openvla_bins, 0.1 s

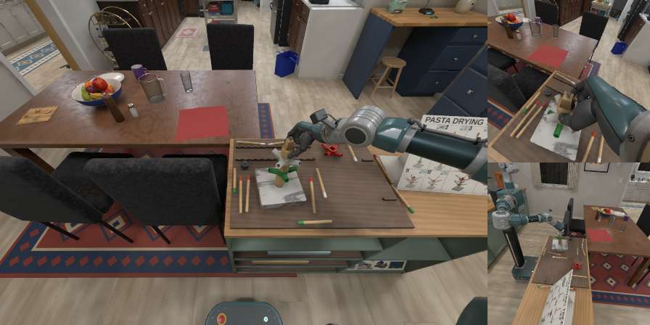R 145 -41 593, -46 62 64, -13 -76 64, 20, tips 16 22 124, 16 70 125, 6 45 62, -10 43 56, -22 42 51. Base. Head 0 50. Camera 669, 0 -64 -77

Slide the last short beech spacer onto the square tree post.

128 128 128 128 128 128 14 127 118 134 126 138 135 128 128 128 128 128 128 128 128 128 128 128 128 128 128
